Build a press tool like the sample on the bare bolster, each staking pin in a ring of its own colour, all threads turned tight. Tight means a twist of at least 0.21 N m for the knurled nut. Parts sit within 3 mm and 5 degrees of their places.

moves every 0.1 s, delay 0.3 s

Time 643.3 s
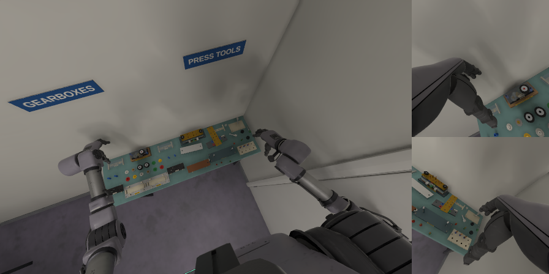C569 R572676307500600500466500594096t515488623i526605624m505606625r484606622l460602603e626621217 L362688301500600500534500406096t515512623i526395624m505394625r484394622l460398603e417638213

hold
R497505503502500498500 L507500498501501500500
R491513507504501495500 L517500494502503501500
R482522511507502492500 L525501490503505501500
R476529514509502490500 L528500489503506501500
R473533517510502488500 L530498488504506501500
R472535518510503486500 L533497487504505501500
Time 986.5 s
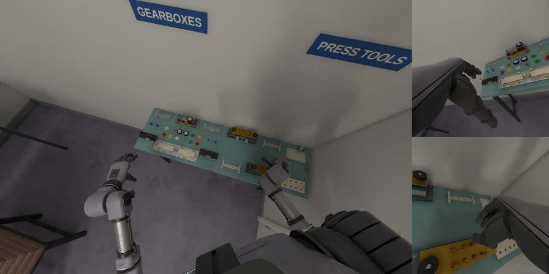C569 R602708287498600502583501556021t515529624i522567625m505565625r489540566l473538560e602638195 L413676275501597523511523403096t515512623i526395624m505394625r484394622l460398603e444650168

R549522505501510500500m500501500
R547521505501510500500
R540518504501509500500
R530513503501507499500
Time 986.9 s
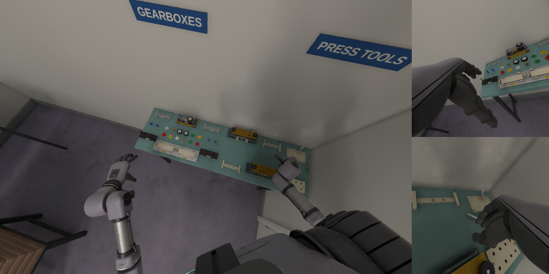C569 R622717289498600504590501543022t515529625i522565625m505566626r489540566l473537560e614633203 L413676275501597523511523403096t515512623i526395624m505394625r484394622l460398603e444650168

R516507501
hold
hold
hold
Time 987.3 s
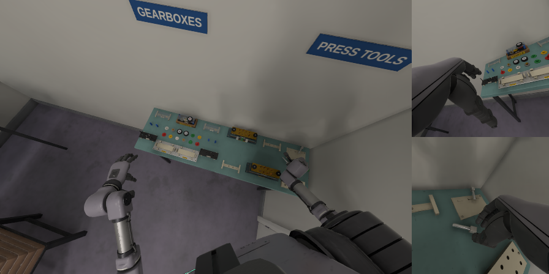C569 R637724291498600505595500533022t515528625i522565625m505566626r489540566l473537560e618632210 L413676275501597523511523403096t515512623i526395624m505394625r484394622l460398603e444650168

hold
R500507500500501500500
R500514500
R499516500
R499512499
R500507499
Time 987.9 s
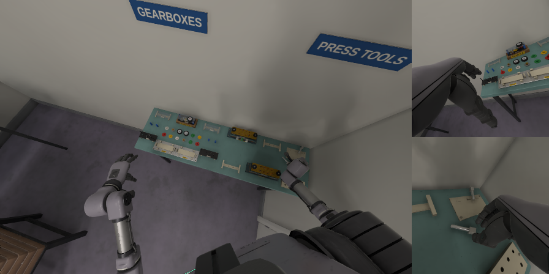C569 R638725291498600505595500532022t515528625i522565625m505566626r489540566l473537560e618633211 L413676275501597523511523403096t515512623i526395624m505394625r484394622l460398603e445650168

hold
hold
Rt500503500i500498500m500499500
Rt500506500i500495500m500495500
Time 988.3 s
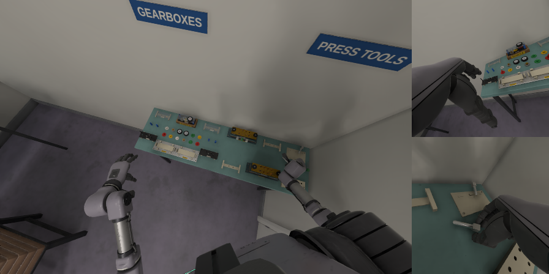C569 R638730291499600505595500532022t515528625i522565625m505565625r489540566l473537560e614636212 L413676275501597523511523403096t515512623i526395624m505394625r484394622l460398603e445650168

Rt500507500
Rt500507499i500495500m500495500
Rt500508499i500495500m500495500
R501502500500500500500t500508499i500495500m500495500
Rt500502499i500499500m500495500
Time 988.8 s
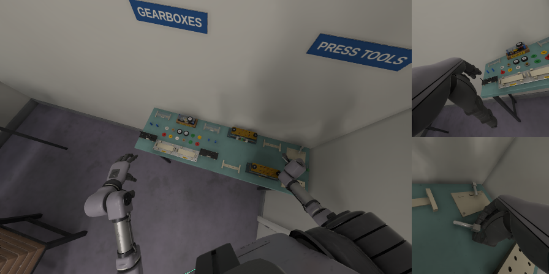C569 R637730291498600505595500532017t515530625i522561625m505561625r489540566l473537560e614636212 L413676275501597523511523403096t515512623i526395624m505394625r484394622l460398603e445650168

Rt501502499m500495500
Rt501505499i500497499m500499500
R500501499t502515496i499492497m500498498r500500498l500500499
Rt503524492i499488496m500495497r500500497l500500497
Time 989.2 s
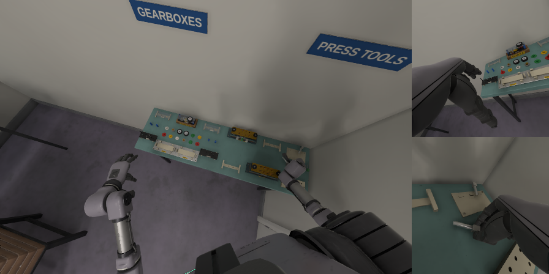C569 R637730291497600505595501532009t514533625i521558626m505555625r489540566l473537560e614636212 L413676275501597523511523403096t515512623i526395624m505394625r484394622l460398603e445650168

Rt503529488i499485494m500491494r500500497
Rt504526490i499484494r500500497l500500497
Ri499482493m500495497r500500497
Rr500500497l500500498
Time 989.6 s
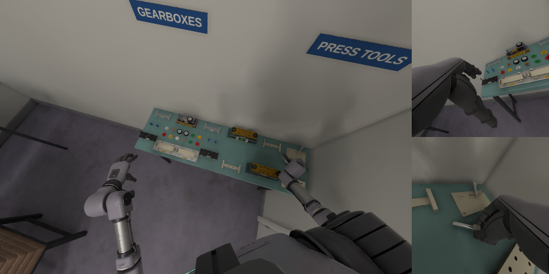C569 R637730291498600505595501532004t514536624i521558626m505551623r489540565l473538558e614636212 L413676275501597523511523403096t515512623i526395624m505394625r484394622l460398603e445650168

Ri499483493r500500497l500500498
hold
R500499500t506524490r500501497l500501498
R500488500
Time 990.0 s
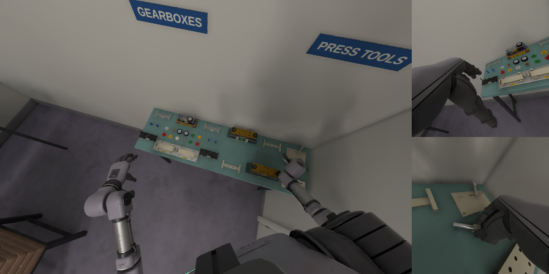C569 R637730291498600505595500532002t513537624i521559626m505549622r489540561l473538555e614636212 L413676275501597523511523403096t515512623i526395624m505394625r484394622l460398603e445650168

R499473499500501500500t505520492m500497499r500501498l500501498
R493460494500505500500t504516494i499484494m500499500r500501499
R485457487501509499500t504517494r500501499l500501499
R475466480501514499500t505520492i499482493m500498499r500501499l500501499
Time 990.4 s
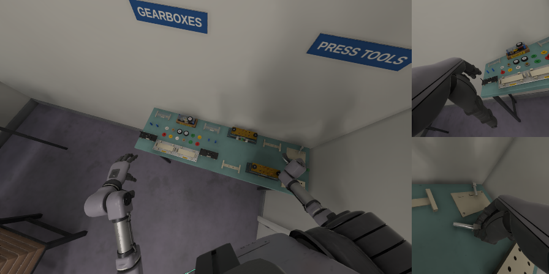C569 R637729291498600505595500532002t513538624i521559626m505549622r488541557l473538553e615635212 L413676275501597523511523403096t515512623i526395624m505394625r484394622l460398603e445650168

R470479476501518499500t505523491i498481493m500496498l500501499
R466487474502520499500t505524490i498480492
R465491474502520498500
R466493474501520498500
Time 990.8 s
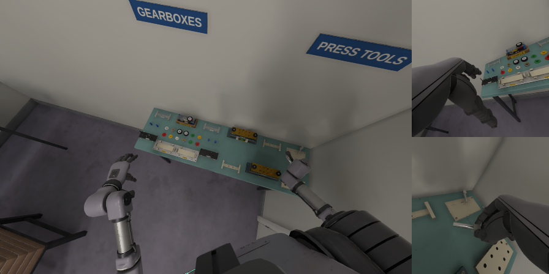C569 R632713286500600507598499521002t514537624i521559626m505549622r488542556l472539551e623627206 L413676275501597523511523403096t515512623i526395624m505394625r484394622l460398603e444650168

R465493474501521498500
R467492474501520498500
R467492474501520498500
R467492475501520497500
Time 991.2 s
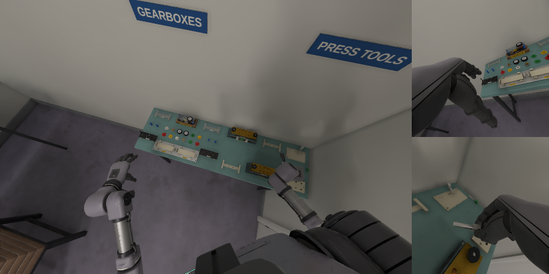C569 R619708276504600509600496493001t514538624i521559626m505549622r488543556l472540551e610634198 L413676275501597523511523403096t515512623i526395624m505394625r484394622l460398603e445650168

R466494475501520497500
R466500475500519498500
R470510476500518498500
R478528483500513498500t505520492i498481492m500498499
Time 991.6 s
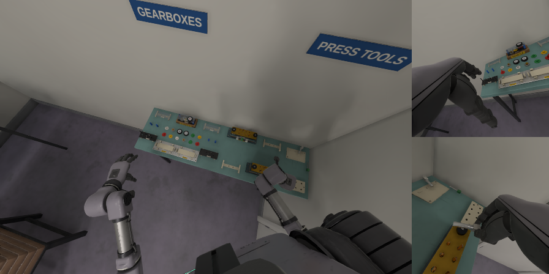C569 R606705265510599509593493465001t514538624i521559626m505549622r488543556l472540551e593641192 L413676275501597523511523403096t515512623i526395624m505394625r484394622l460398603e445650168

R487543491500508499500t505516494i499483493m500501500
R495544496t505517494m500499500
R499536499t505520492i498481492m500498499
R500520500t505522491i498480492m500497499
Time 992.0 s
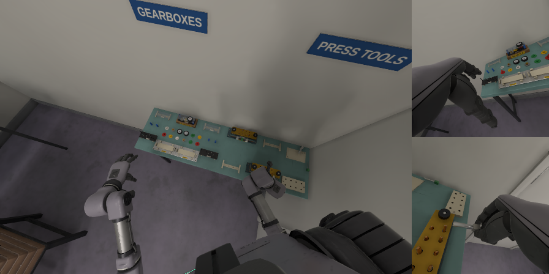C569 R594709256515599506582491443001t514538624i521559626m505549622r488543556l472540551e576644190 L413676275501597523511523403096t515512623i526395624m505394625r484394622l460398603e445650168

Rt505524490m500497498
hold
R500500500i498479491
hold
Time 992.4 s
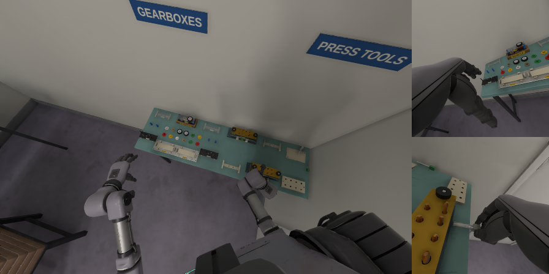C569 R592723255516599506580490441002t514537624i521559626m505548622r488543556l472540551e573646194 L413676275501597523511523403096t515512623i526395624m505394625r484394622l460398603e445650168

R502501503500499499500
R503502506
R503501507
R502500506
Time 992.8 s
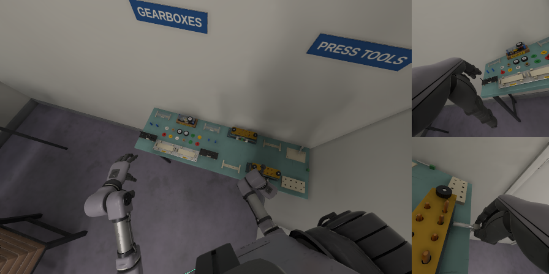C569 R592724255516599506580491441001t514538624i521559626m505548622r488543556l472540551e574646194 L413676275501597523511523403096t515512623i526395624m505394625r484394622l460398603e445650168

R501500505
R501500505
R501500505
hold
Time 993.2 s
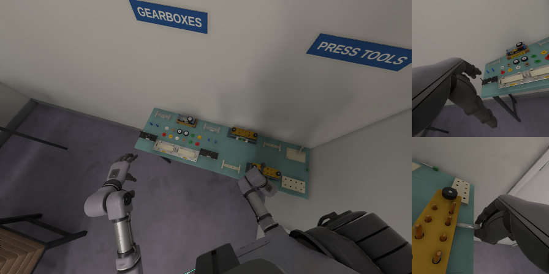C569 R593724257516598506581490442001t514538624i521559626m505548622r488543556l472540551e574647196 L413676275501597523511523403096t515512623i526395624m505394625r484394622l460398603e445650168

hold
R501499503
R501499504t506522491m500498499
R502499509502500500500
R504499515503500499500
R505498519504499499500
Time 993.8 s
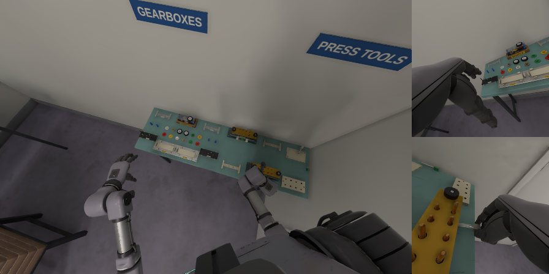C569 R594724258516599505581490442001t514538624i521559626m505548622r488543556l472540551e574648197 L413676275501597523511523403096t515512623i526395624m505394625r484394622l460398603e445650168

R506498521505499498500
R506498521505500498500
R506497522505500499500
R506497522505500499500
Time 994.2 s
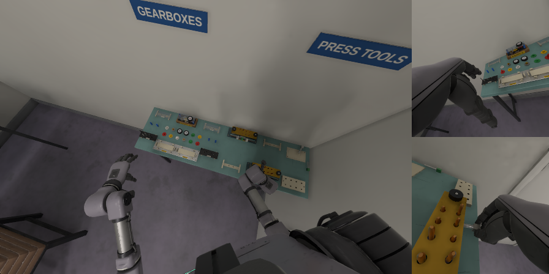C569 R594724261517598508581491442001t514538624i522559626m505549622r488543556l472540551e575648199 L413676275501597523511522403096t515512623i526395624m505394625r484394622l460398603e445650168

R506497520505500499500
R505498515t505522491i498478490
Rt504525489i499483493m500495497
hold
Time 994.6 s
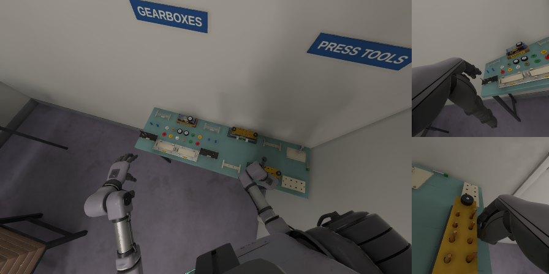C569 R596722269518598512580492441002t514538624i521559626m505549622r488543556l472540551e576648205 L412674277501597523510523403096t515512623i526395624m505394625r484394622l460398603e444648170

hold
R503498508
R501500503t503518493i499487495m500496498
R501500502t501506498i500495499m500498499
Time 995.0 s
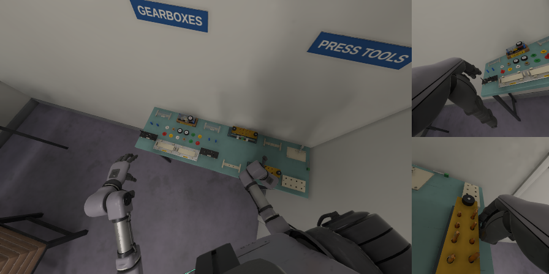C569 R596723270518597513580493441001t514539624i522560626m505550622r488543556l472540551e576648205 L412674277501597523510522403096t515512623i526395624m505394625r484394622l460398603e444648170

R501500502t500499500i500501500m500501500
hold
Rt500499500m500501500
Ri500500499m500502501
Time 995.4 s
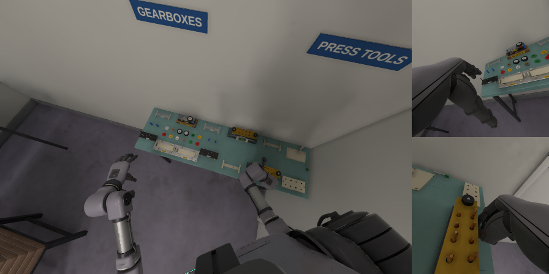C569 R596724268519597515581493441003t514538624i522561627m505550622r488543556l472540551e576649202 L413676275501597523511523403096t515512623i526395624m505394625r484394622l460398603e445650168

Rt500497500i500502500m500504501
Rt501494500i500505499m500510502r500499503l500499502
Ri500503499m500513503r500499505l501498505
Ri500500499m500513503r500499505l501498506
R499499499t502497501i500498500m500506502r500499506l500499505
R497497494t502497501m500500501r500499505l500500504
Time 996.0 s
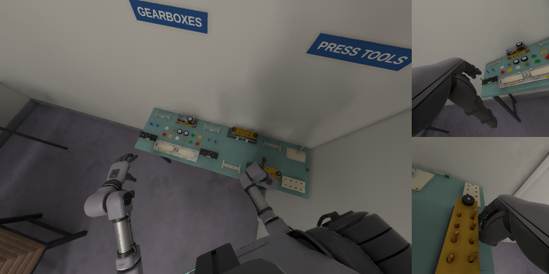C569 R596724268519597515581494441011t514534624i522564626m505554622r488542556l472540551e576649202 L413676275501597523511523403096t515512623i526395624m505394625r484394622l460398603e445650168

R496495488r500499504
R497489487m500498500
R498484491t500501500
R499488497
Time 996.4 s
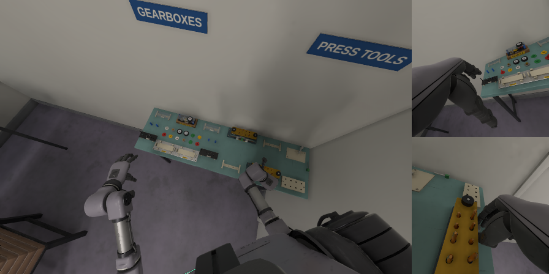C569 R596724267519597516581494441020t515530624i522564625m505565625r489541564l473538558e576649201 L413676275501597523511523403096t515512623i526395624m505394625r484394622l460398603e445650168

R499496499
hold
hold
R500487500
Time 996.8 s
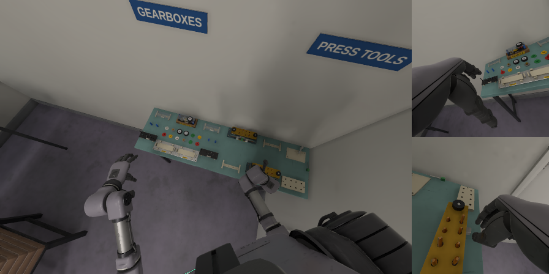C569 R595719263519597516581494441019t515530625i522564625m505563625r489540566l473538559e576647196 L413676275501597523511523403096t515512623i526395624m505394625r484394622l460398603e445650168

R501473501
R508463504499498500500
R517463508499497501500t500498500i500501500m500502500
R532477514498495503500t500495500i500505500m500505500
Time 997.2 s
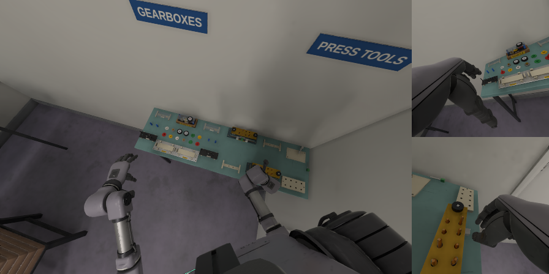C569 R595715263519597516581494441018t515531624i522564625m505563625r489540566l473538559e576647195 L413676275501597523511523403096t515512623i526395624m505394625r484394622l460398603e445650168

R544496519497493505500t500492500i501508500m500508500
R550509522496491505500t500490500i501510500m500510500
R551512523496491505500t500489500i501510500m500511500
R549513523496491505500t500489500i501510500m500510500
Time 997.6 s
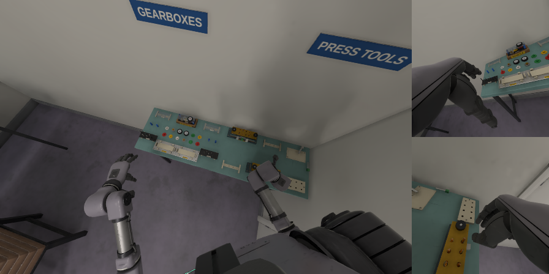C568 R603703269515598515584495445025t515527625i522567625m505567625r489540566l473538559e586643197 L413674277501597523510523403096t515512623i526395624m505394625r484394622l460398603e444648170

R549514522495492505500
R551515523495491505500
R550514523496491504500
R549513523496491504500
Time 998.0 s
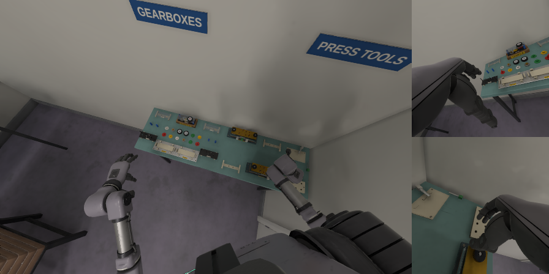C569 R624710276506599510590499457051t515514625i523580625m505580625r489540566l473538559e611637206 L413676275501597523511523403096t515512623i526395624m505394625r484394622l460398603e444650168

R547514521496492504500
R535515517497494503500
R520516509498497501500
R507512503499498500500
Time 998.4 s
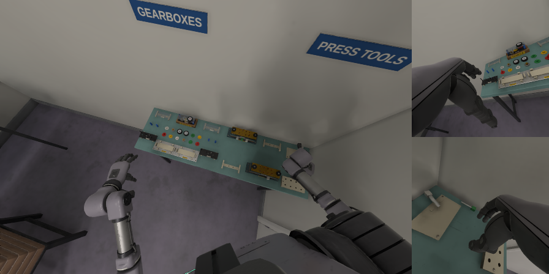C569 R644716286499600504595502468055t515512625i524582625m505582625r489540566l473538559e624629218 L413676275501597523511523403096t515512623i526395624m505394625r484394622l460398603e444650168

R501505500
hold
hold
hold
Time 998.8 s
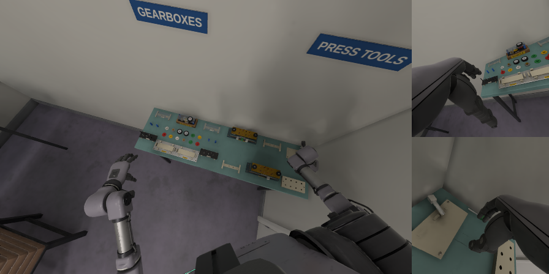C568 R651719291497600501596503472055t515512625i524582625m505582625r489540566l473538559e623629226 L412674277501597523510523403096t515512623i526395624m505394625r484394622l460398603e444648170

Rt500497500i501504501m500495498
Rt500490501i501511502m500482489
Rt500482500i502518500m500468472
Rt500481498i502517498m500470459
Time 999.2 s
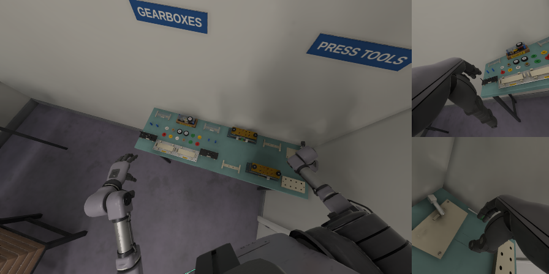C569 R652721289497600501596503473055t515512625i524582626m505581625r489540566l473538559e623630224 L413676275501597523511523403096t515512623i526395624m505394625r484394622l460398603e445650168

Rt500487498m500484466
Rt500493498m500495480
Rm500499491
hold
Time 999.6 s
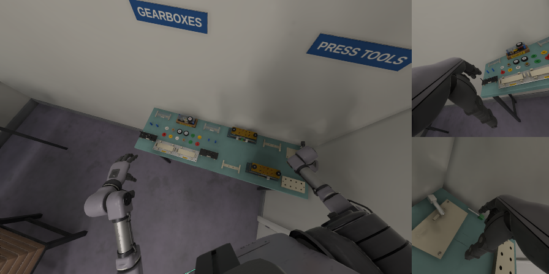C569 R652721289497600501596503473067t515492624i526602625m505546588r489540566l473538559e623630224 L413676275501597523511523403096t515512623i526395624m505394625r484394622l460398603e445650168

hold
hold
hold
hold
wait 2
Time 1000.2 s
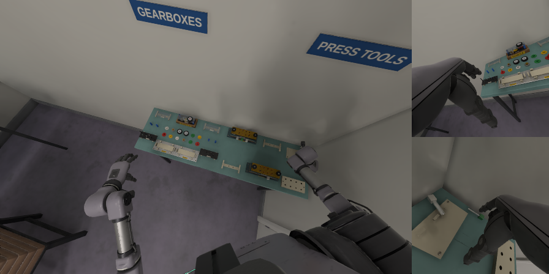C569 R652721289497600501596503473072t515488623i526604625m505544574r489540566l473538559e623630224 L413676275501597523511523403096t515512623i526395624m505394625r484394622l460398603e445650168

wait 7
R507506498500500501500
R513513495500501501500
R513517495
R508518496
R503516499
R501512499
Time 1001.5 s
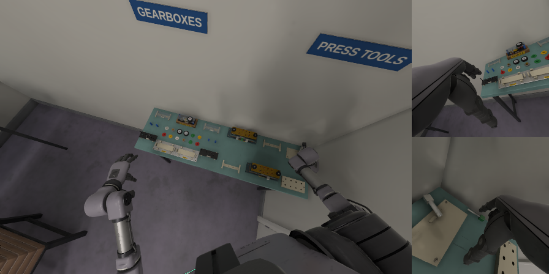C569 R655724288496600501596504472072t515488623i526604625m505544574r489540566l473538559e622631225 L413676275501597523511523403096t515512623i526395624m505394625r484394622l460398603e445650168

R500506500
hold
hold
hold
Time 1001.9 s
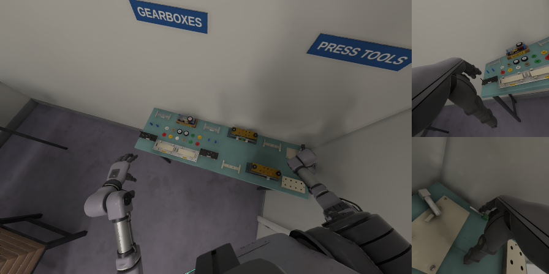C569 R656730287496600501596504472072t515488623i526604625m505544574r489540566l473538559e618634227 L413676275501597523511523403096t515512623i526395624m505394625r484394622l460398603e445650168

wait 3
R496500498
R492500497
R488500495
R487500494
R485500493
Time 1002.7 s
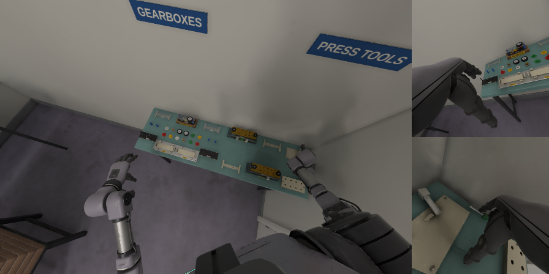C569 R656730287496600501596504472072t515488623i526604625m505544574r489540566l473538559e617635227 L413676275501597523511523403096t515512623i526395624m505394625r484394622l460398603e445650168

R483500493
R482501492
R483499492
R486494494
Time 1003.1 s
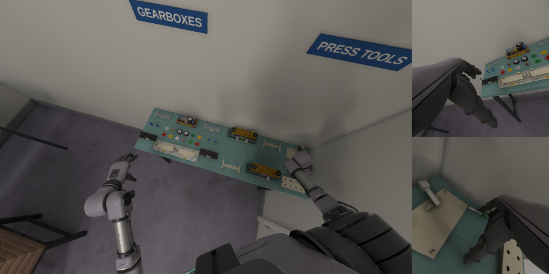C569 R651730285497600501596504472072t515488623i526605625m505544574r489540566l473538559e617635224 L413676275501597523511523403096t515512623i526395624m505394625r484394622l460398603e445650168

R490487495
R496481498
R501478500
R502485501
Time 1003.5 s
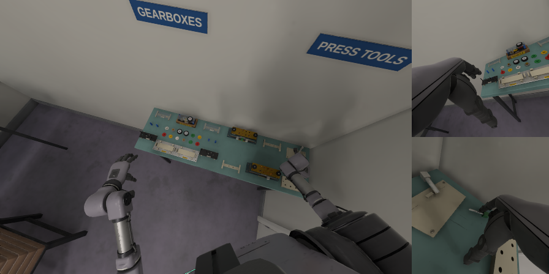C569 R644729282497600501596504472072t515488623i526605625m505544574r489540566l473538559e616636219 L413676275501597523511523403096t515512623i526395624m505394625r484394622l460398603e445650168

R501494500
hold
hold
hold
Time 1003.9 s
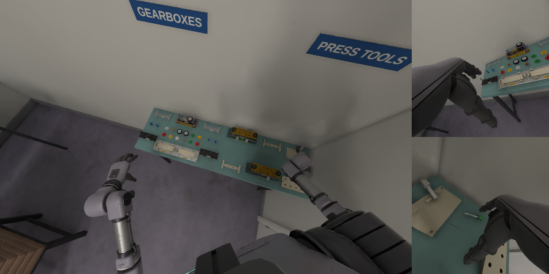C569 R643722281497600501596504472072t515488623i526605625m505544574r489540566l473538559e621631217 L413676275501597523511523403096t515512623i526395624m505394625r484394622l460398603e444650168

hold
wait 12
R502500503501500500500t500508502i500497501
R504500506503500500500t500512502i499494501
R506501510504501500500t500514501i499491501
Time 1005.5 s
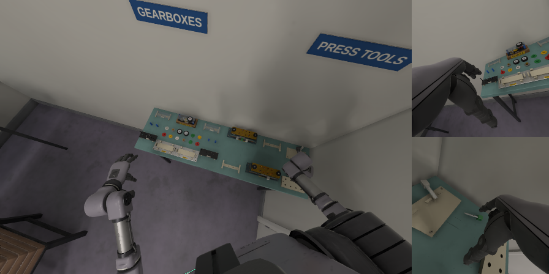C569 R643722281496600501596504472072t515488623i526605625m505544574r489540566l473538559e622631217 L413676275501597523511523403096t515512623i526395624m505394625r484394622l460398603e445650168

R507501511505502499500t500512500i499491500
R509502515507502499500t500510500i499491500
R510501517508502499500t500510500i499490500
R511501518508502499500t500511500i499490500
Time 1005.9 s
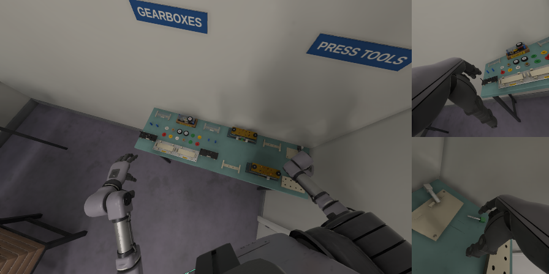C569 R645722284496600505596505471054t515501625i525596626m505544574r489540566l473538559e622631218 L413676275501597523511523403096t515512623i526395624m505394625r484394622l460398603e445650168

R510502517508502499500t500511500i499490500
R510502518508502499500t500509500i499490500
R510502518508502498500t500508500i499490500
R511502518508502498500t500507500i499490500
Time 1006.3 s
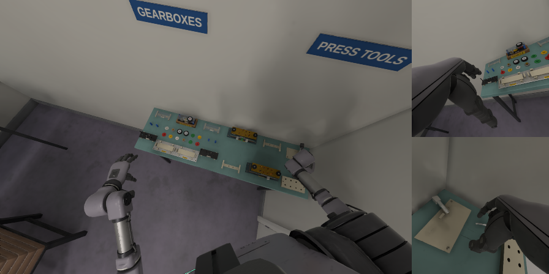C569 R649722291498599516595507469034t515514625i524583626m505544574r489540566l473538559e622631221 L413676275501597523511523403096t515512623i526395624m505394625r484394622l460398603e445650168

R510502517508502498500t500502500
R510502517508502498500t500503500i500494500
R510502518508502499500t500503499i500495499
R510502517508502499500t501511497i499487496m500500498r500500498l500500499
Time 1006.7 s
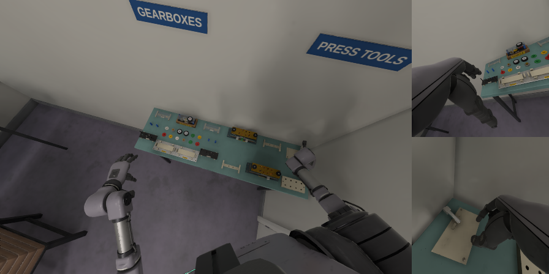C569 R653723299500596526594509467018t515524625i523570626m505544574r489540566l473538559e620633224 L413676275501597523511523403096t515512623i526395624m505394625r484394622l460398603e445650168

R510502517508502498500t500502500i500499500m500499500r500500501l500500501
R510502517508502498500t500503499i500496499r500500501l500500499
R509503517507502498500t499496501i500506501m500500501l500500501
R509502515507502498500i500504501
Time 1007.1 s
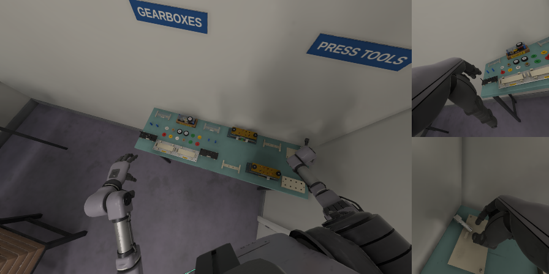C569 R657724307503593537593511466006t516531623i522560624m505544573r489540565l473538559e618635228 L413676275501597523511523403096t515512623i526395624m505394625r484394622l460398603e445650168

R507502513506502499500
R506501509505501499500
R504500507503501499500
R502500504
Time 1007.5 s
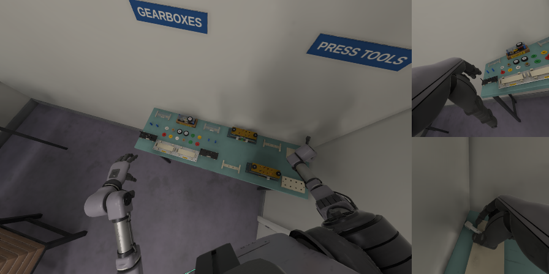C569 R661725314506589546593512464011t515528624i522565625m505543574r489540566l473538560e614637234 L413676275501597523511523403096t515512623i526395624m505394625r484394622l460398603e445650168

hold
hold
hold
hold
